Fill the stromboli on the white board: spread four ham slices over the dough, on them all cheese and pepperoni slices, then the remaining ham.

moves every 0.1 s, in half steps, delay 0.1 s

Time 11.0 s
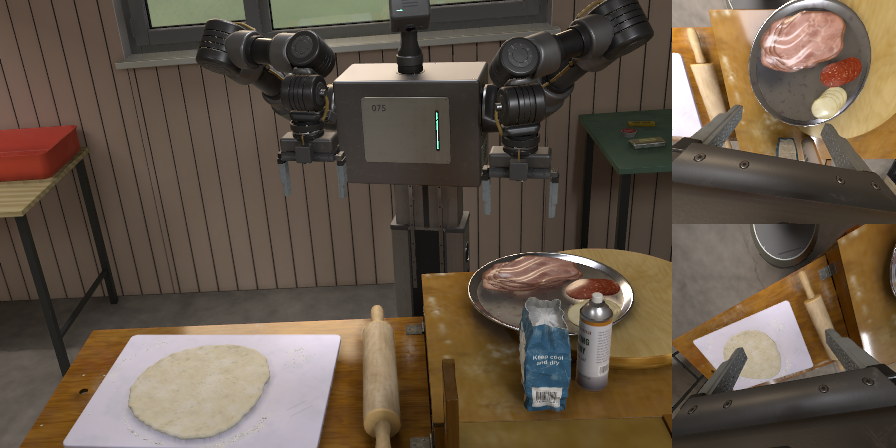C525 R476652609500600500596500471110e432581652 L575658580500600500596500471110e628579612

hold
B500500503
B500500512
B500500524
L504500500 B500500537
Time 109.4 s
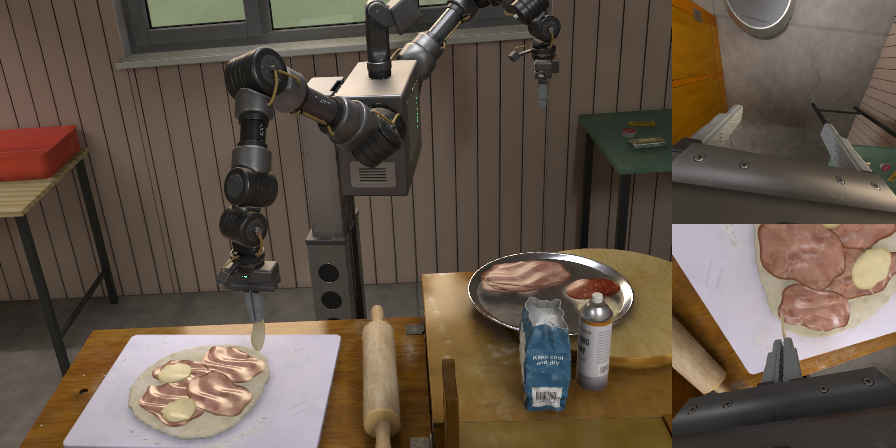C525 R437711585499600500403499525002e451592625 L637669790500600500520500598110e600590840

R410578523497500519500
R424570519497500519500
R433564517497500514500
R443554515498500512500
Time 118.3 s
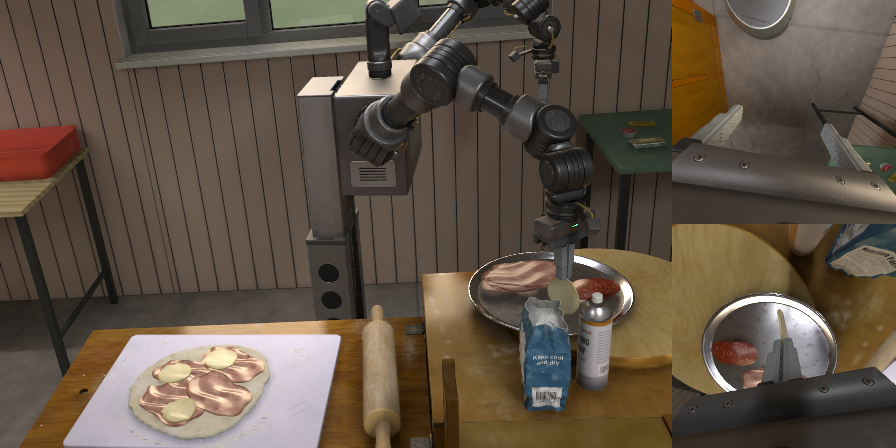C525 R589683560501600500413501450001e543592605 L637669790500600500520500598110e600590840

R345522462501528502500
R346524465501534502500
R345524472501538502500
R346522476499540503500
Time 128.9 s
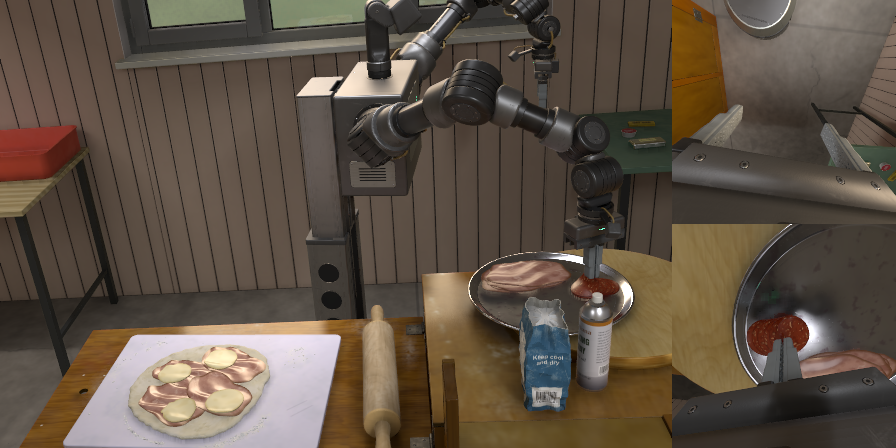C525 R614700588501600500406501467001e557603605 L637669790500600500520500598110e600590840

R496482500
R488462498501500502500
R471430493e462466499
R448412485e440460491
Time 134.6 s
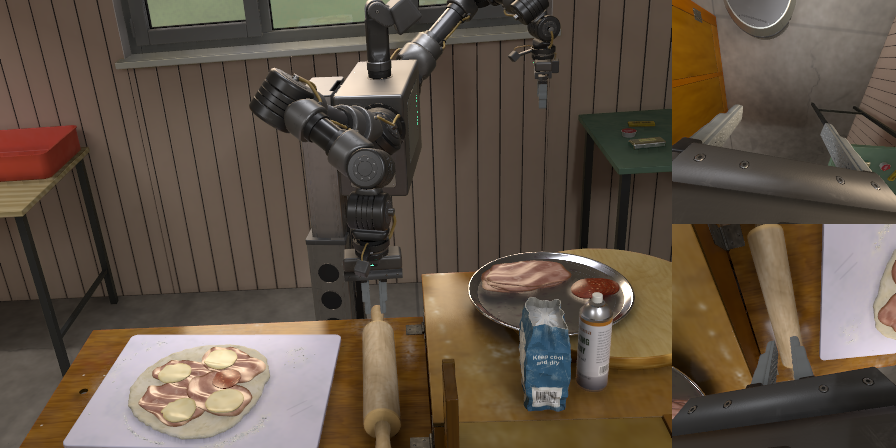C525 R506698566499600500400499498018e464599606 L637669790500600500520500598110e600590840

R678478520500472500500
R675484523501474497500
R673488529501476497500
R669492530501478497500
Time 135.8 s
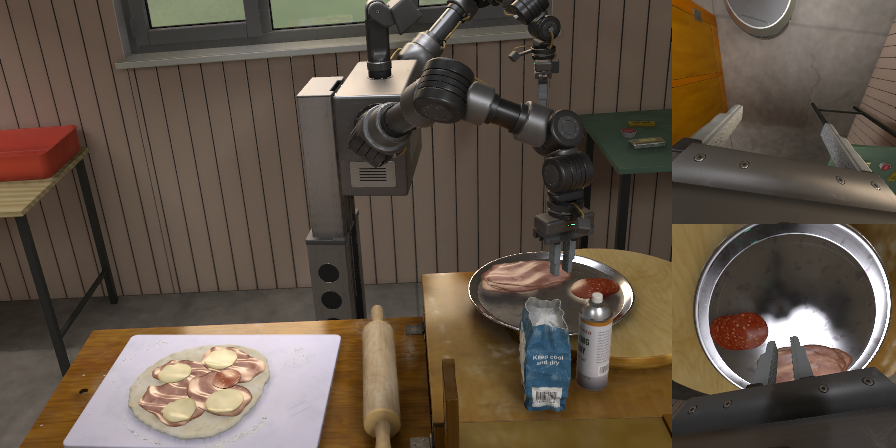C525 R601696587498600500407498465018e542600599 L637669790500600500520500598110e600590840

R586532524
R562528517498500501500
R532516508
hold
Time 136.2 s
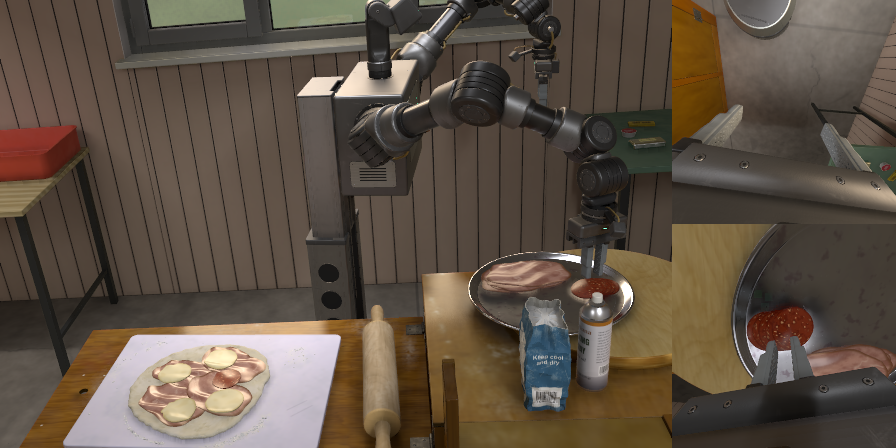C525 R616702591496600500407496464018e561605607 L637669790500600500520500598110e600590840

R502498499
hold
hold
R501500497
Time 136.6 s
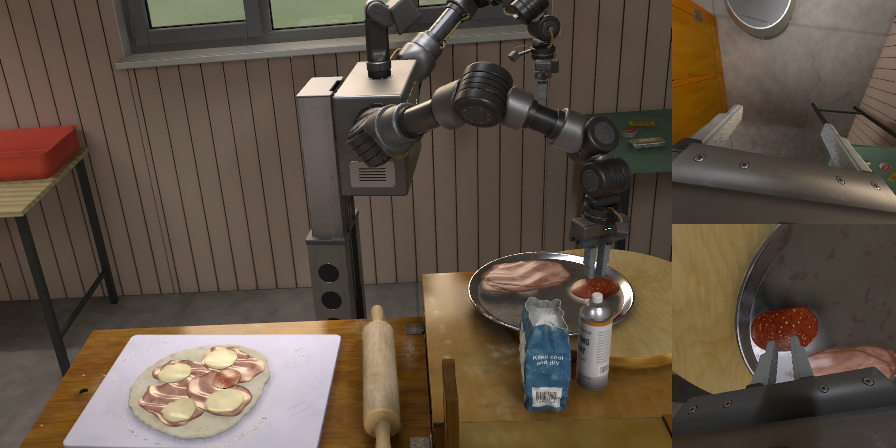C525 R617702591496600499407496464018e563606608 L637669790500600500520500598110e600590840

R502504495
R503506492497500499500
R505506491
R505506491
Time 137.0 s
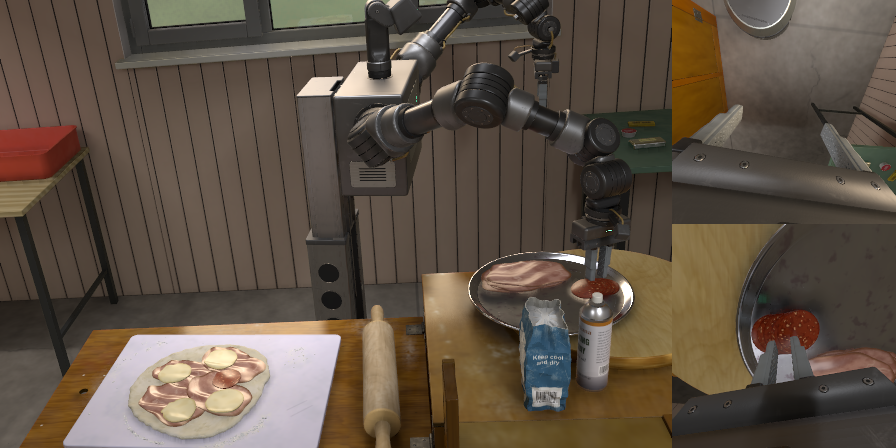C525 R618703590496600499407496464018e563606608 L637669790500600500520500598110e600590840

R503508492
R502510495
R502510495
R501512497
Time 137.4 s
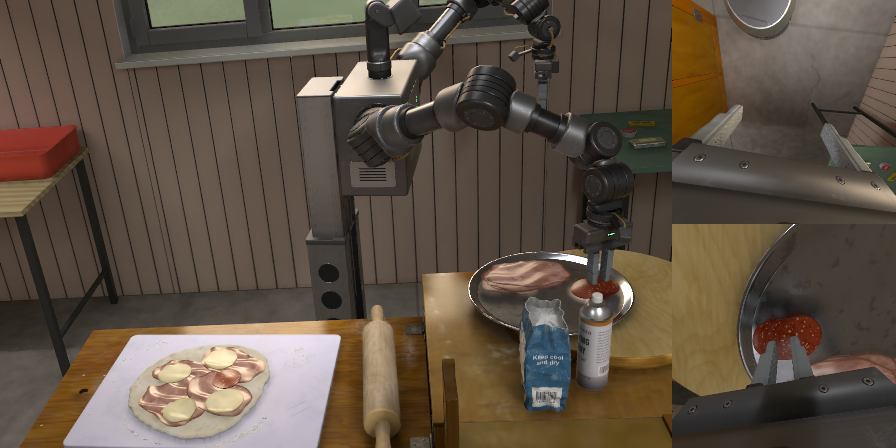C525 R618705589496600498407496464018e564608608 L637669790500600500520500598110e600590840

R500512500
R499512503
R500512500
R500498500
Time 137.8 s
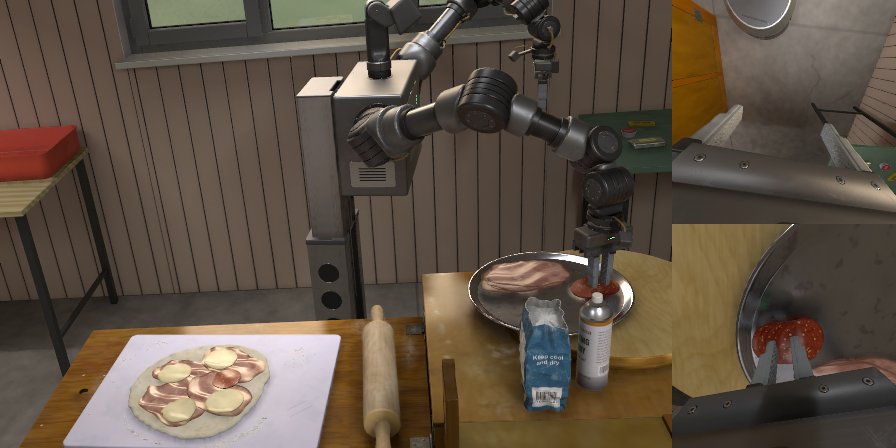C525 R619707589497600498407496464019e565609607 L637669790500600500520500598110e600590840

hold
R500500500
hold
hold
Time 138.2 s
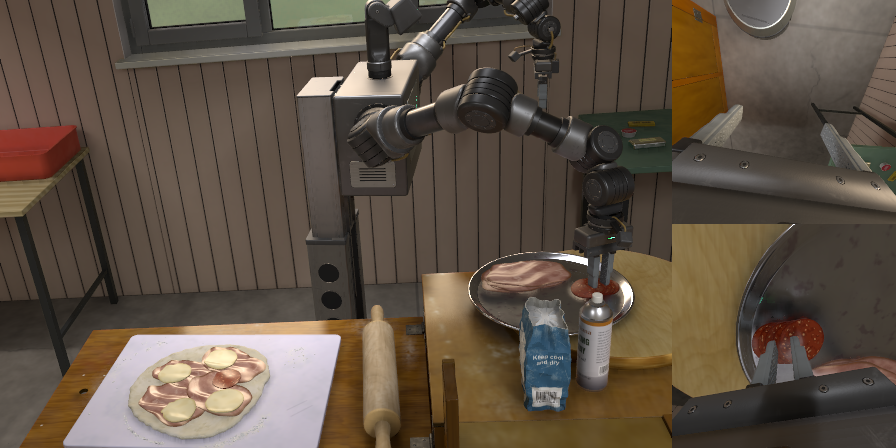C525 R619706589496600498407496464019e565609608 L637669790500600500520500598110e600590840

hold
R500502500
R499504498
R494504496
R488504497500498500481
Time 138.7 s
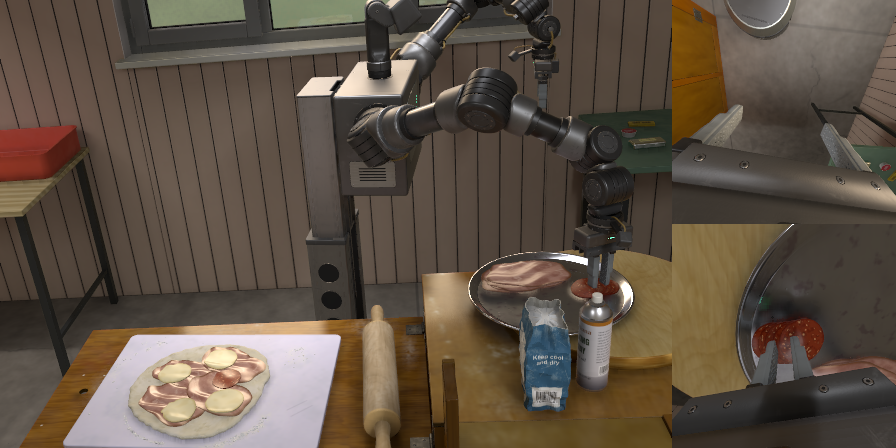C525 R618707589497600498407496464018e565609607 L637669790500600500520500598110e600590840

R488504497
hold
hold
R502502499
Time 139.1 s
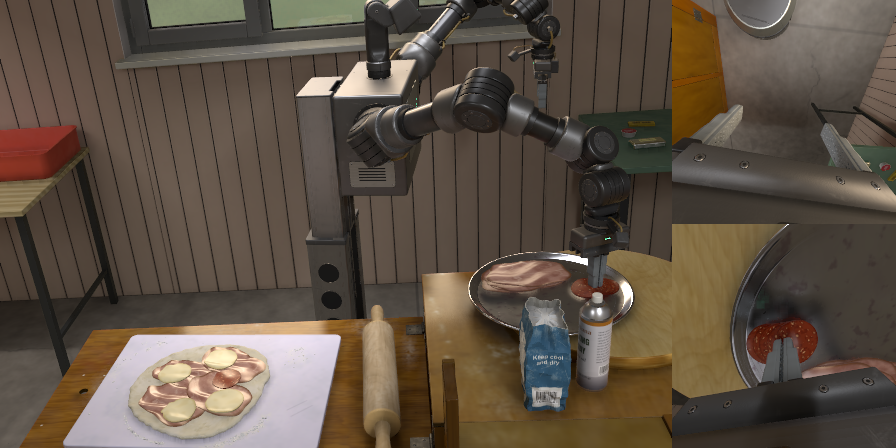C525 R617706588497600498407496464001e563608607 L637669790500600500520500598110e600590840

R500494500
R499484498
R497472499
R497468499
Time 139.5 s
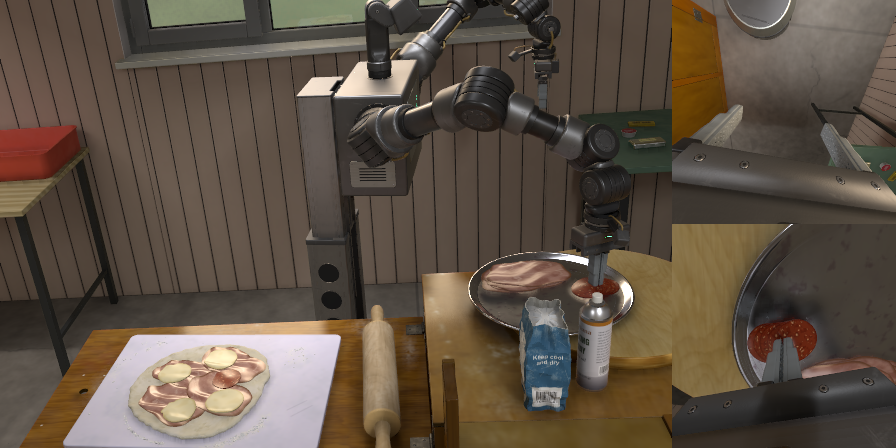C525 R617705588497600498407496464001e563608607 L637669790500600500520500598110e600590840

R498476501
hold
R500498500
hold
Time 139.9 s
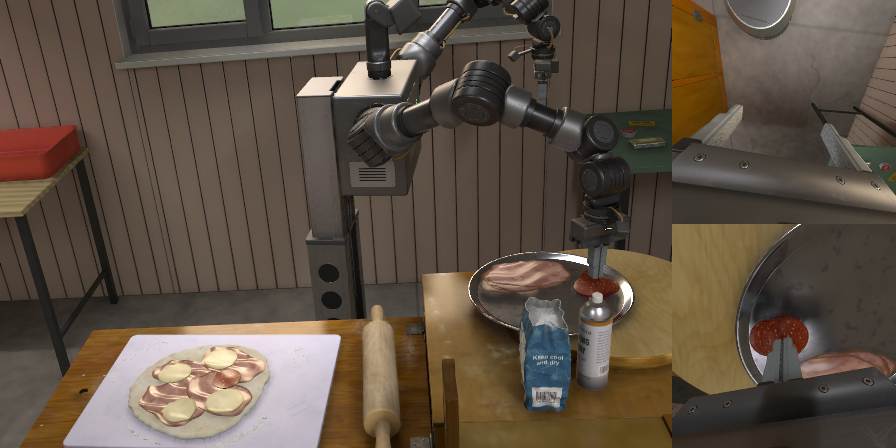C525 R616701588497600498407496463001e562605608 L637669790500600500520500598110e600590840

hold
hold
R496480500501500497500
R488458497
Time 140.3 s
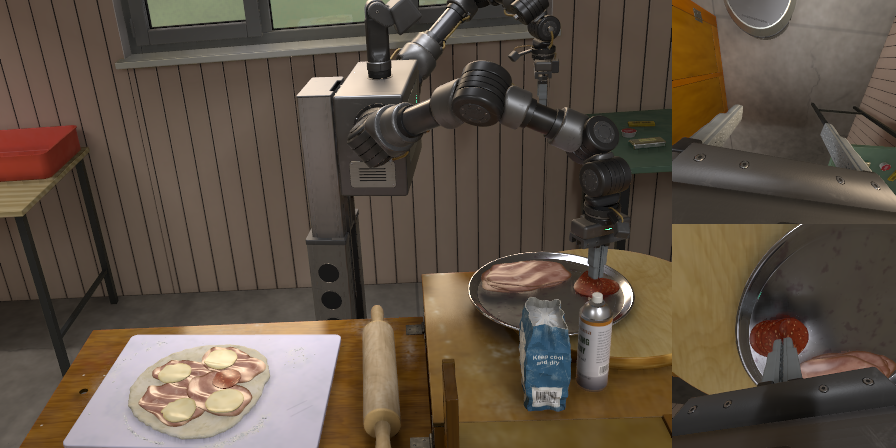C525 R617701588497600498407496463001e562605608 L637669790500600500520500598110e600590840

R465426489503500497500
R438410483503502497500e420452480
R398430469502504495500e383468454
R363472458501506497500e361492439
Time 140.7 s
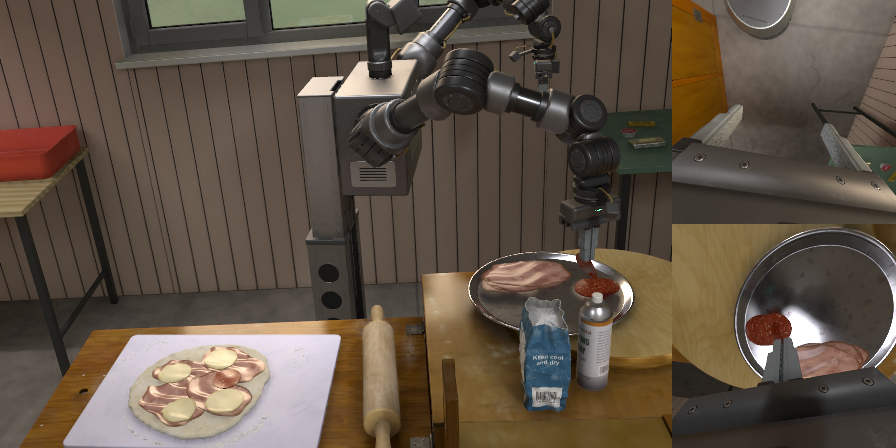C525 R609687586500600499407500464001e553598606 L637669790500600500520500598110e600590840

R340506451502510499500e351508440
R340514451503516501500e353514451
R339518453501522502500e352524459
R340518457499526503500e355530470
